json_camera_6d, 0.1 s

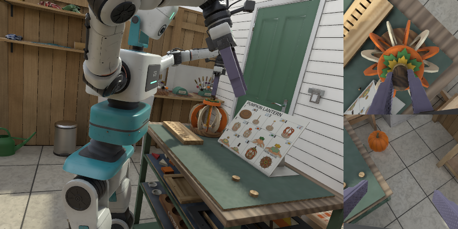R 184 -67 642, 33 94 6, -32 17 -93, 128. L 268 -136 1525, -16 96 24, 31 -18 93, 26. Base. Camera 459, 16 -96 -24
{"right": {"position": [0.184, -0.067, 0.642], "rotation": [0.888, -0.288, -0.358, -0.320, 0.173, -0.932], "gripper": 0.128}, "left": {"position": [0.268, -0.136, 1.525], "rotation": [-0.939, -0.220, 0.264, 0.305, -0.182, 0.935], "gripper": 0.026}, "base": [0.000, 0.000, 0.000]}

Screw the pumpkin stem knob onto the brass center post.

{"right": {"position": [0.184, -0.067, 0.642], "rotation": [0.888, -0.288, -0.358, -0.320, 0.172, -0.932], "gripper": 0.128}, "left": {"position": [0.267, -0.135, 1.525], "rotation": [-0.674, -0.279, 0.684, 0.722, -0.053, 0.689], "gripper": 0.000}, "base": [0.000, 0.000, 0.000]}
